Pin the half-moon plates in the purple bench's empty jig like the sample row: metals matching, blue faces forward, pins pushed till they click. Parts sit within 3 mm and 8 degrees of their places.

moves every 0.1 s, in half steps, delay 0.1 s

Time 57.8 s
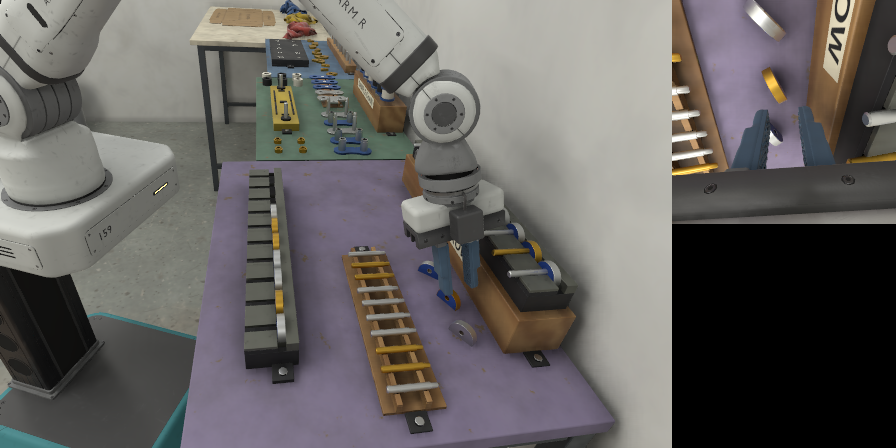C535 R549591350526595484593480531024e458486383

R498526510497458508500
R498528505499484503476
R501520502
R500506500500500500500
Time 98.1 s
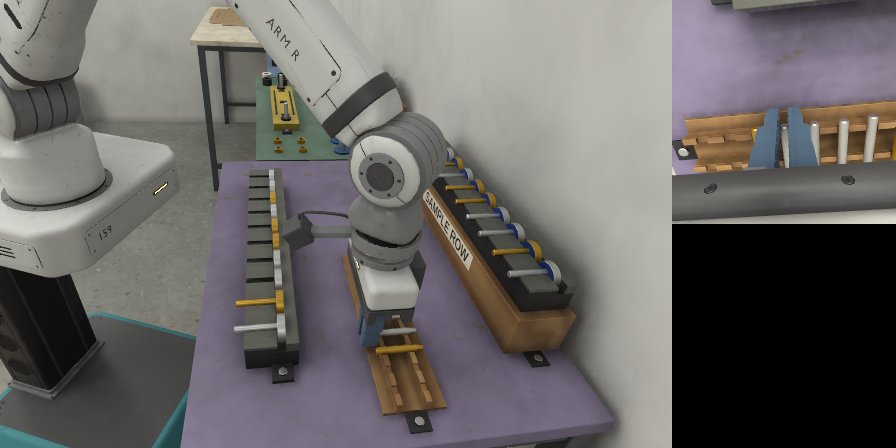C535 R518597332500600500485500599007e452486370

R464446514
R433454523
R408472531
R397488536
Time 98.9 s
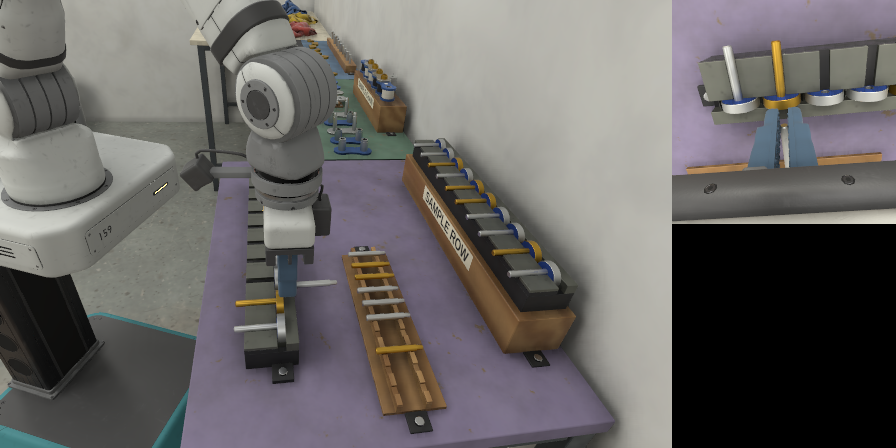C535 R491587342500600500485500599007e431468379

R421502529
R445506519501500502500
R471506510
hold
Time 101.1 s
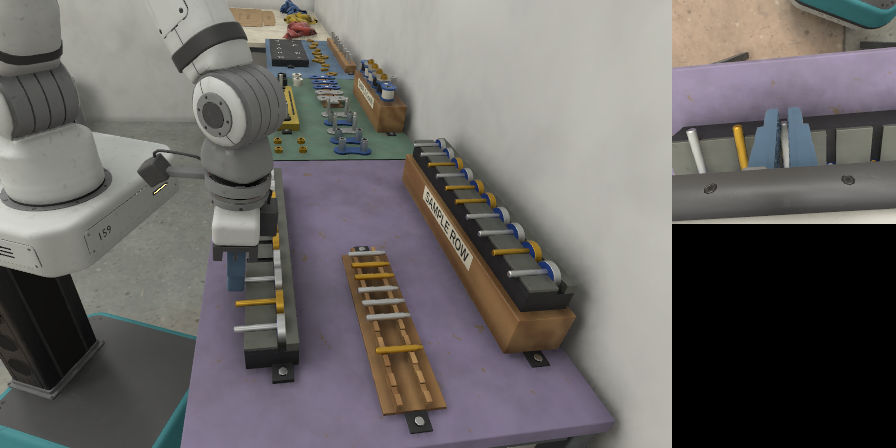C535 R476593348492600499484500599007e428466382

R501500497501500497507
hold
R500498500
R501494502
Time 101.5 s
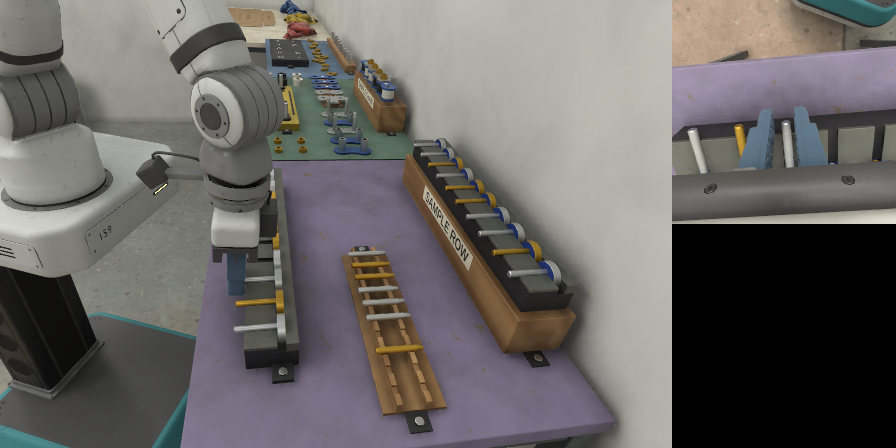C535 R477593348493600499484500599016e428466381

R504476500
R516456496
R552458487501500497500
R589476477500500496500
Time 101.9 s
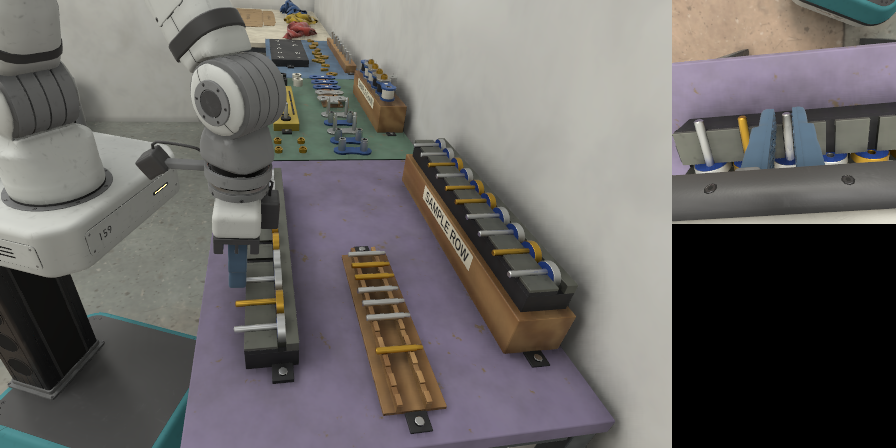C535 R478588347493600499484500599014e426465383

R615494471502500495500
R620498471501500493500
R618502472501500493500
R612508473499500494500
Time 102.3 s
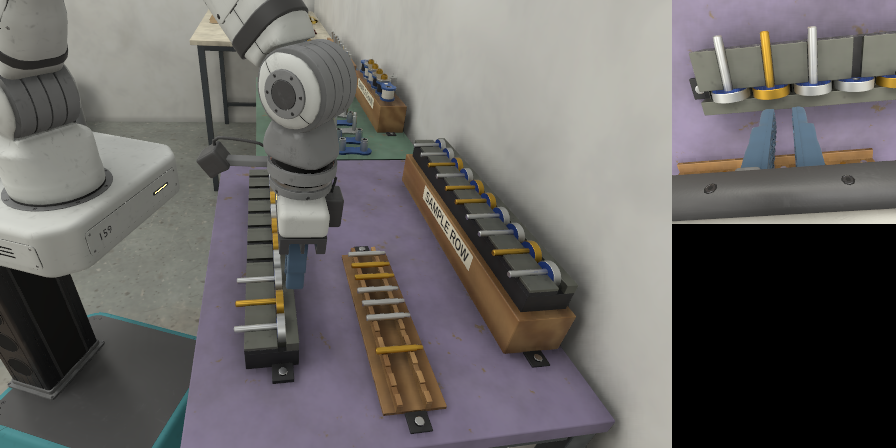C535 R498585343497600500484500599014e436471379

R584522480500500496500
R552530487
R521522494
hold
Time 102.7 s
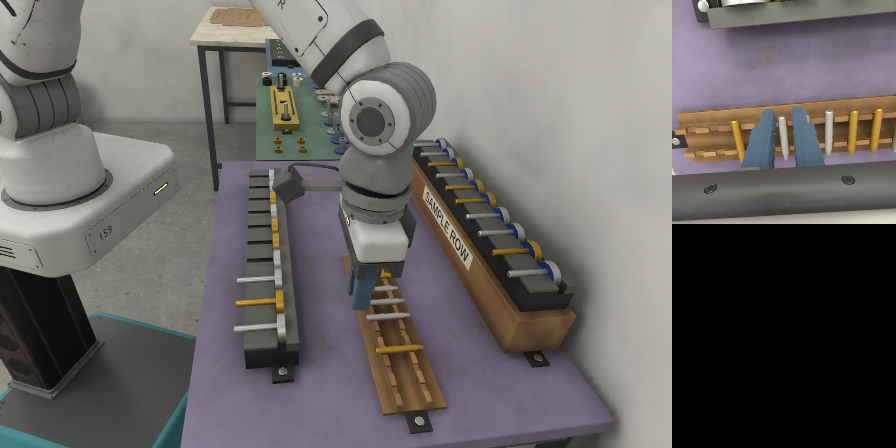C535 R516589339499600500484500599014e447480375

hold
hold
hold
R500512500
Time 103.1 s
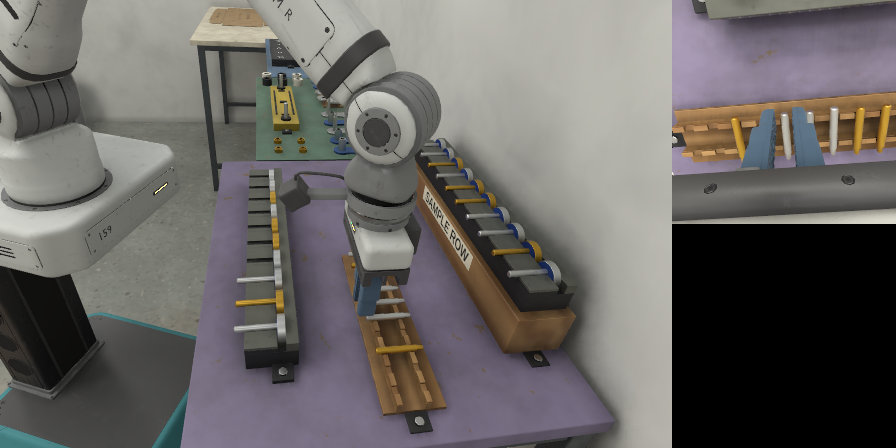C535 R517590339500600500484500599014e448480375

R500524500
R500532500500502500500
R500528500
R503520501
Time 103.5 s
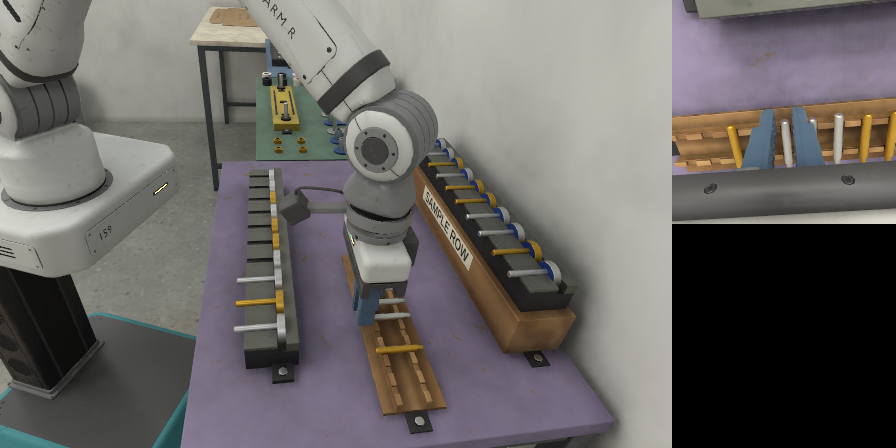C535 R517595339500600500485500599014e450482374

R504512500
R503504501
hold
R500498500500500500486
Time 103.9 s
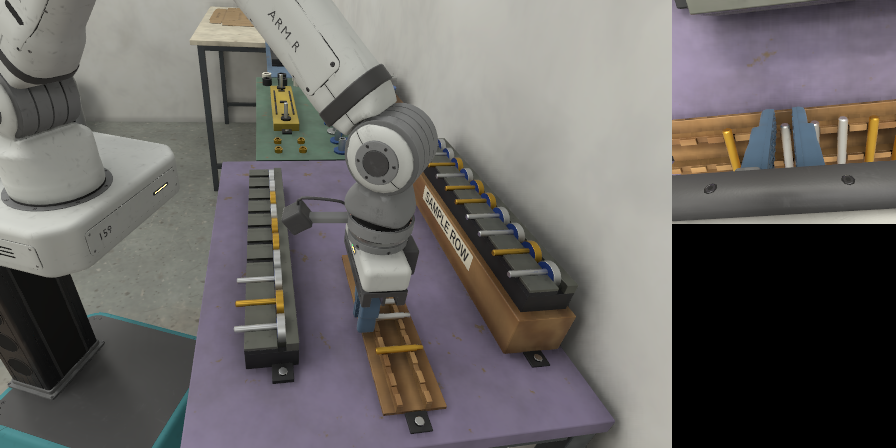C535 R518597339500600500485500599014e451484373

hold
R500500500
hold
hold
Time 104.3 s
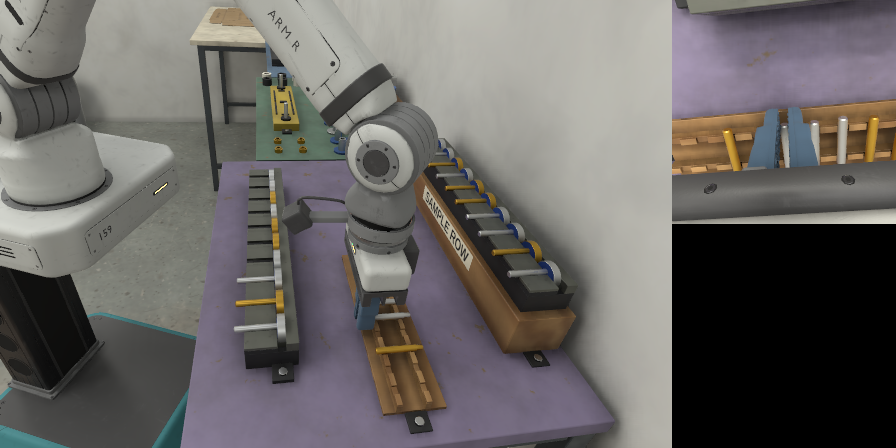C535 R518597339500600500485500599007e451484373

hold
R498476501
R491456505
R462446517
R429456529
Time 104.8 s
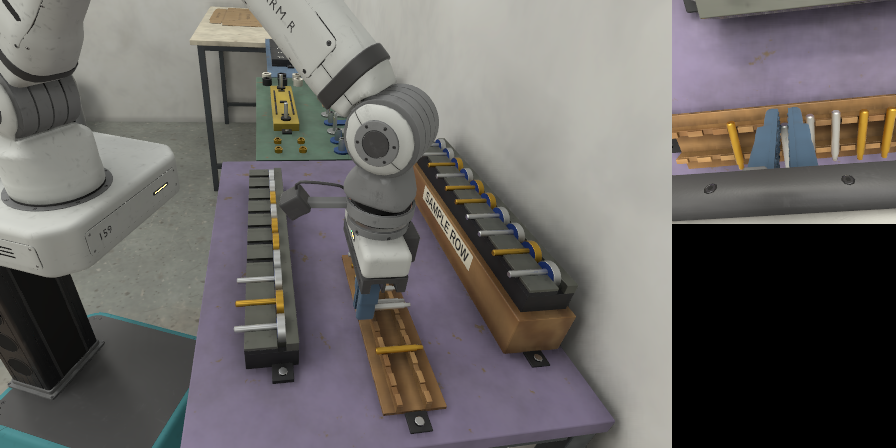C535 R516591339500600500485500599007e449481374

R405472539
R398488542500498500500
R395498544
R395500544
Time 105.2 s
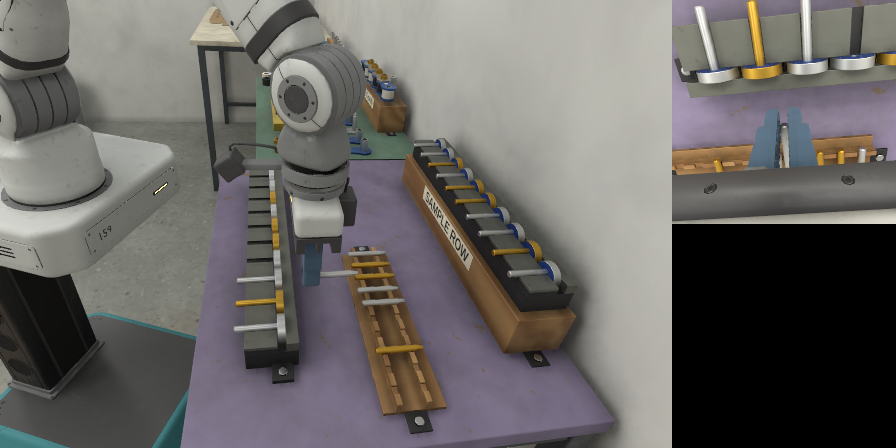C535 R498587347500600500484500599007e436470380

R396500546
R401502543
R421504533
R445506523
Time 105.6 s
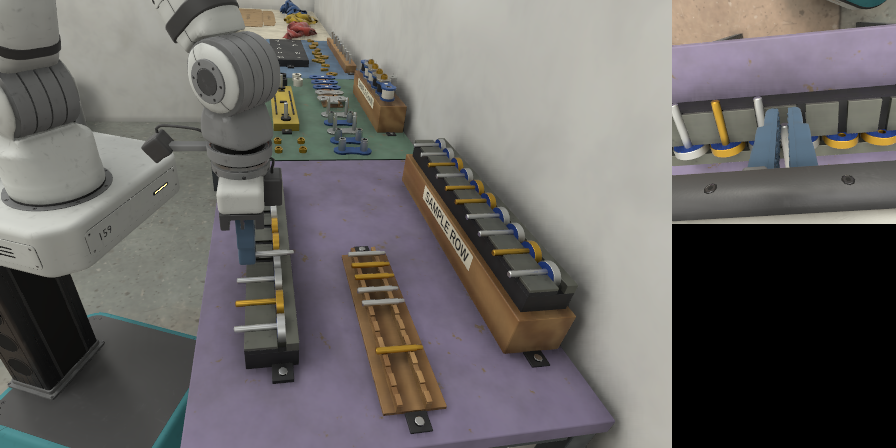C535 R477587355500600500484500599007e422462387

R472504512
hold
hold
R500500500
hold
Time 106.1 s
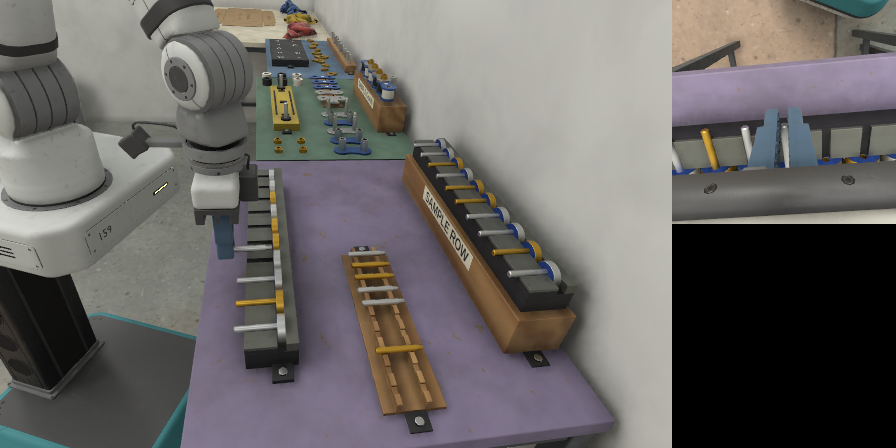C535 R472588357500600500484500599007e418461389

R500508500499500503500
R499522498498500510500
R501528497498500514500
R502520499
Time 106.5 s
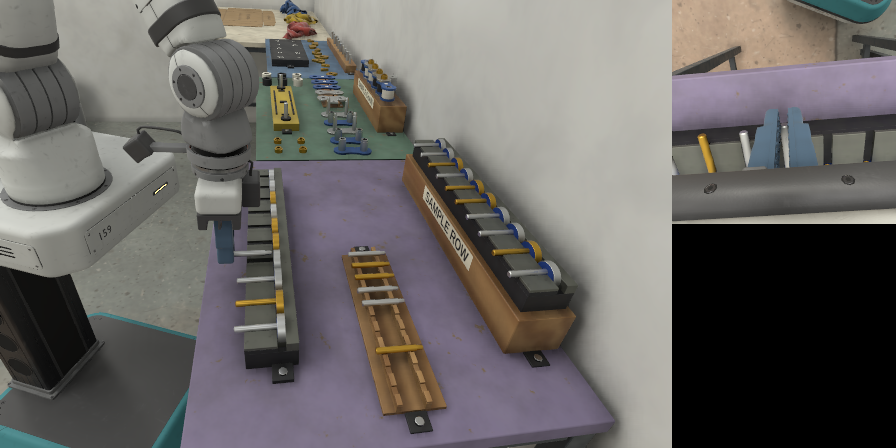C535 R472591357496600499484500599007e420461388

R503510501
R507504501
R513502503
R517500503
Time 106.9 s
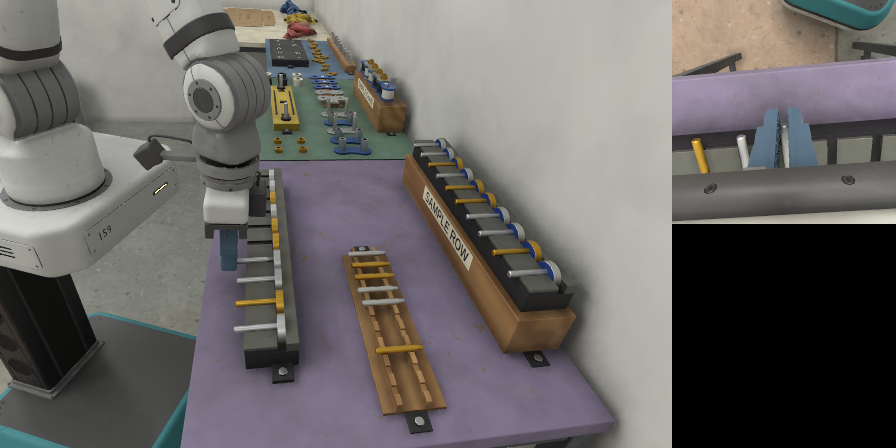C535 R473593357493600499484500599007e424463386

R517500503
R521500501
R519500502
hold
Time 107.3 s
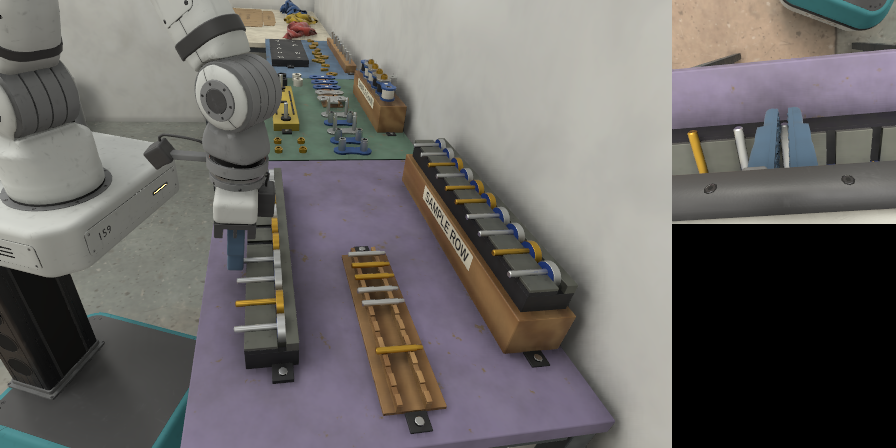C535 R475593358492600499484500599007e426464386

R512500501
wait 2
R504500500
R502500499501498497510
R501500497501498497507
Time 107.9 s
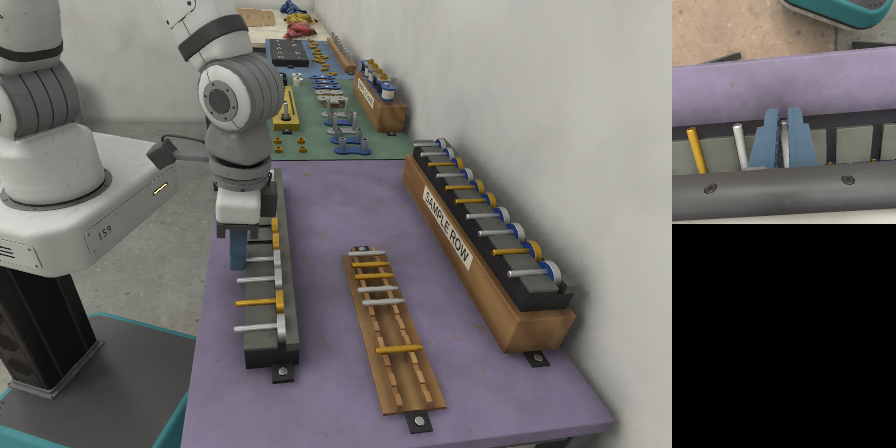C535 R475593358492600499484500599007e426464386

hold
R500500500
R498496501
R500480500
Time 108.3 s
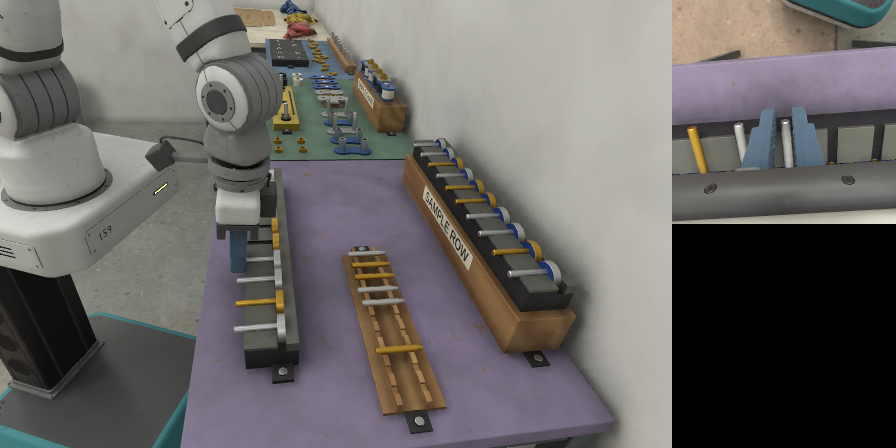C535 R475593358493600499483500599014e426464386

R506464495
R531460478499502498500
R559470457
R578486442501500497500
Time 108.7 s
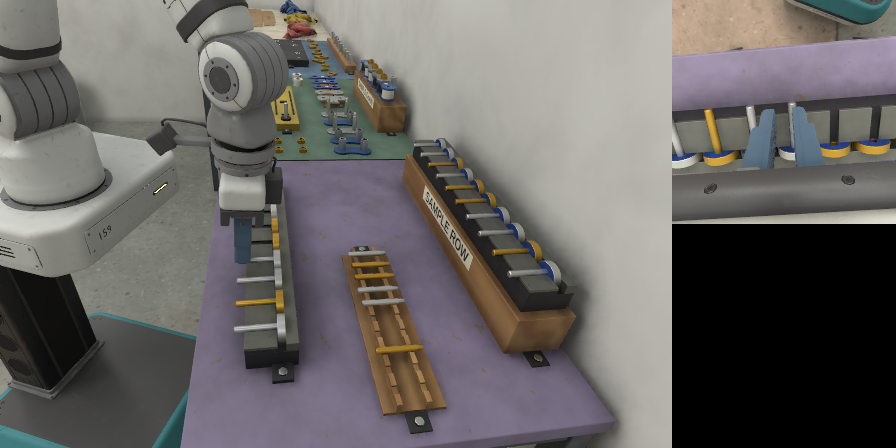C535 R479586355494600499484500599014e424463387

R583496438502500495500
R583500438
R585500437500500496500
R587500436500500496500
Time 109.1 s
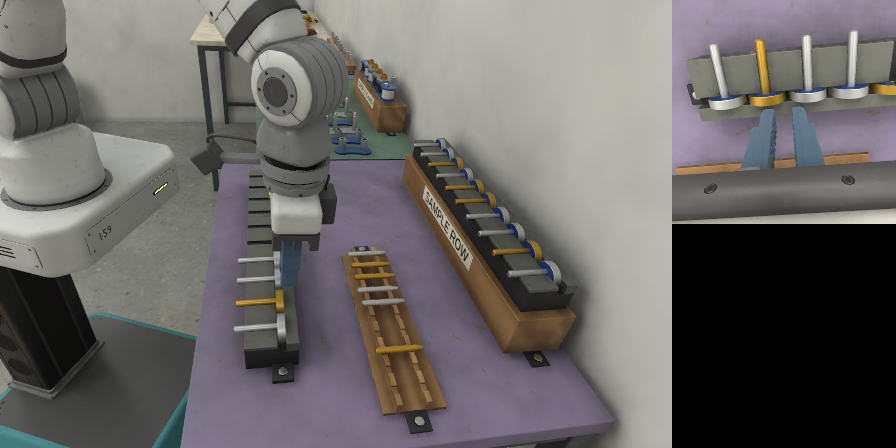C535 R496585343496600500484500599014e433469380

R585502437500500496500
R581506439500500496500
R575512444500500496500
R555520459
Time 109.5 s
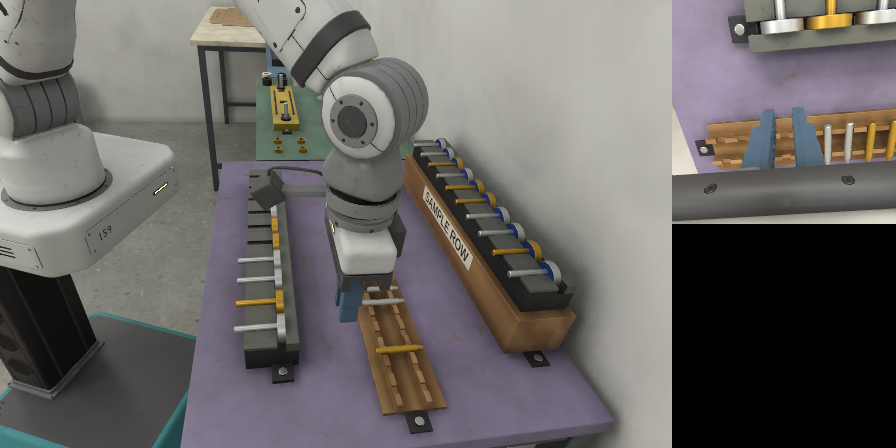C535 R513586331499600500484499599014e444478372

R531526478
R512520492
hold
R500500500
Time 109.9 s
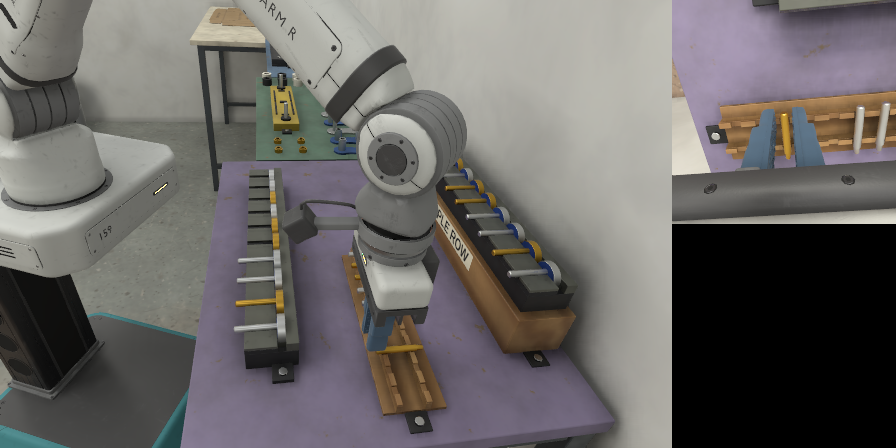C535 R519590326500600500484500599014e450485368

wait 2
R500512500
R500522500
R500532500
R500528500
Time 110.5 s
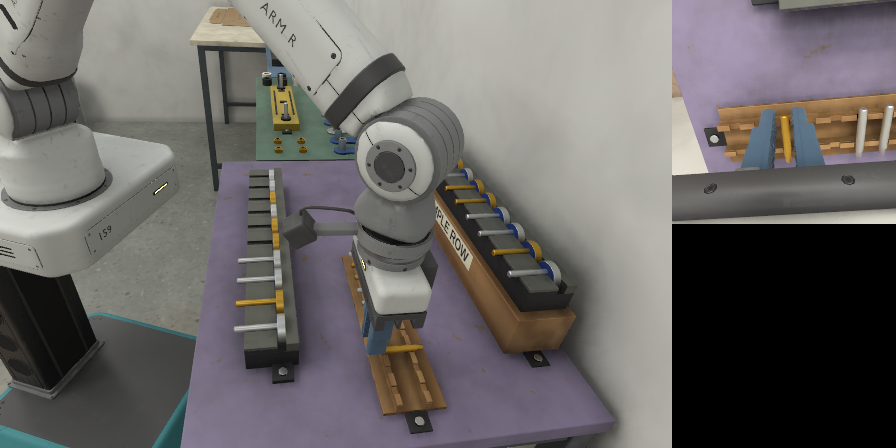C535 R519592326500600500484500599014e451486368

R500520500
R503510501
R503504501
hold
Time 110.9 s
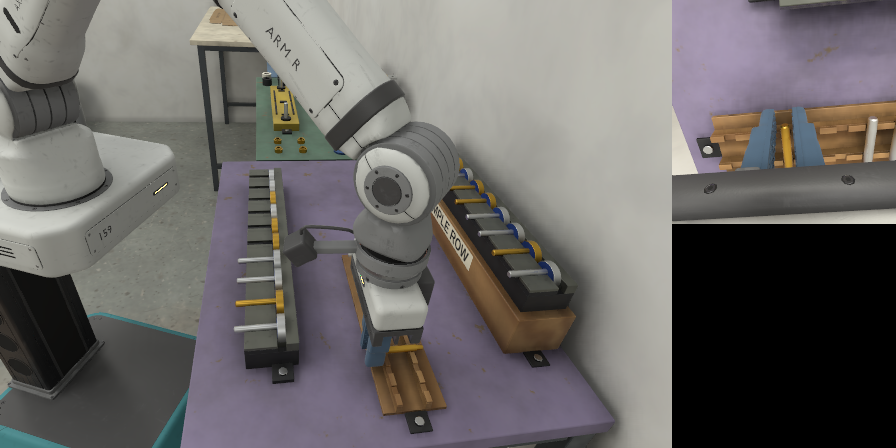C535 R519597326500600500484500599014e452488367

hold
R500498500499502498486
hold
R500498500500500500500
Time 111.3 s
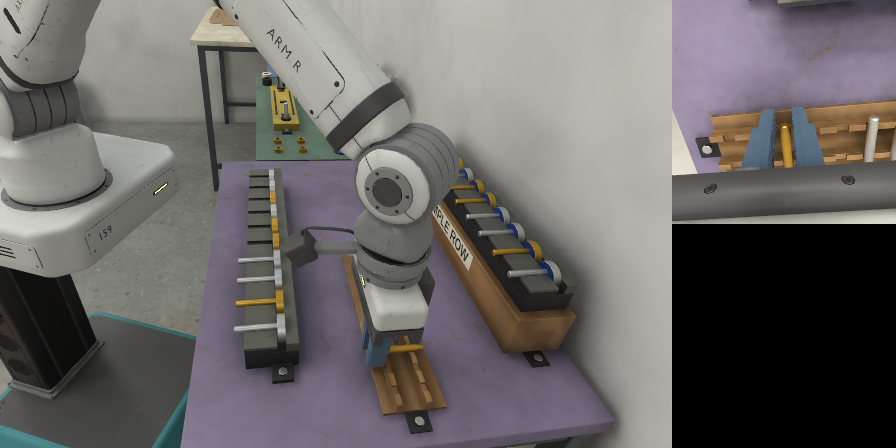C535 R520597326500600500485500599014e452488367

hold
hold
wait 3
R498476501
R490454507
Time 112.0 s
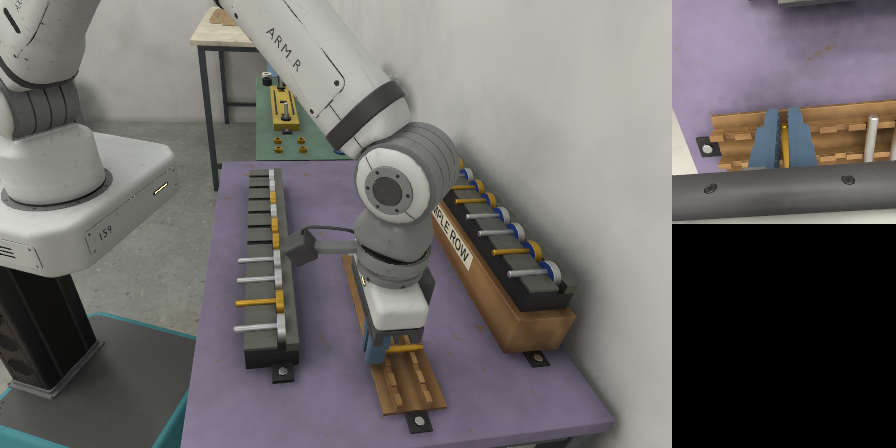C535 R520597326500600500484500599007e452488367

R465446529
R438456554
R419474570
R411488576
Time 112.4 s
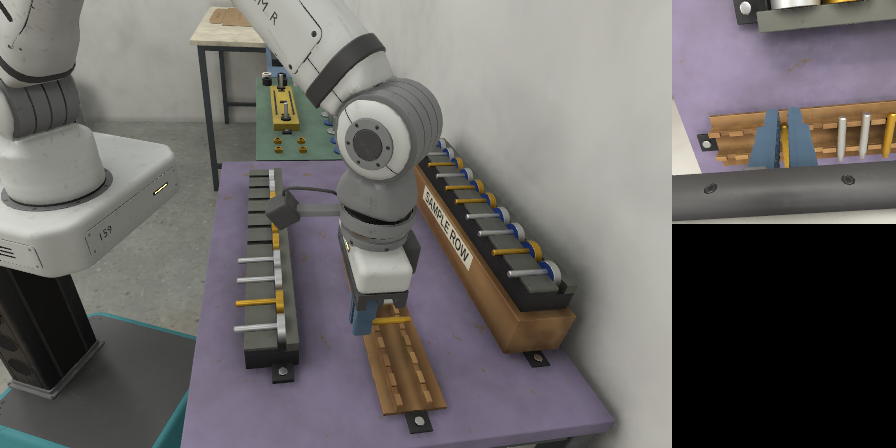C535 R513588331500600500484500599007e445480372

R409500577
R409500577
R409498577
R409498577
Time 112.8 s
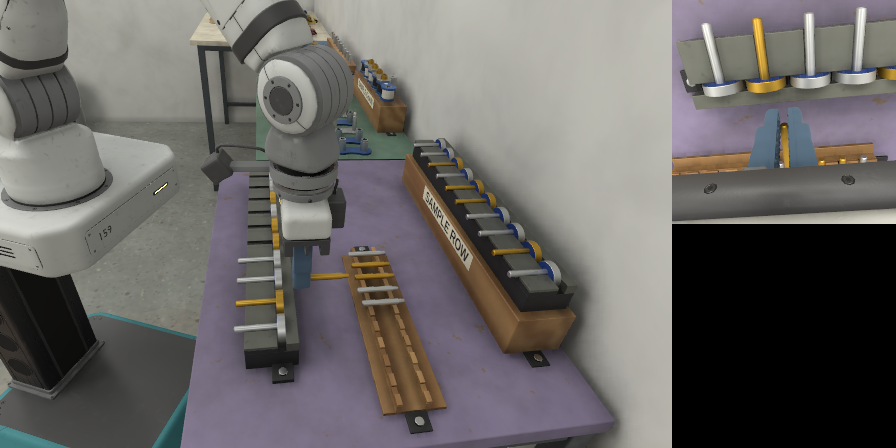C535 R495587347500600500484500599007e433468381

R411500576
R414502573
R431504559
R450504543
